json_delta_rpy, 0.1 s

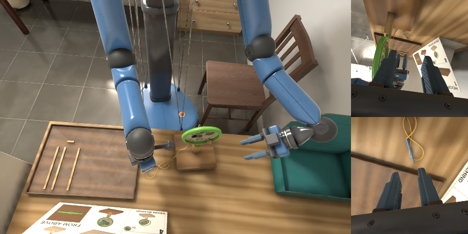R 593 -163 123, 0 -1 -100, 97 26 0, 30. L 633 191 216, -6 -75 -66, 100 -8 0, 44. Base. Camera 786 -133 857, -44 14 -89, 19 98 6

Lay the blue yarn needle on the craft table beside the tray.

{"done": true}
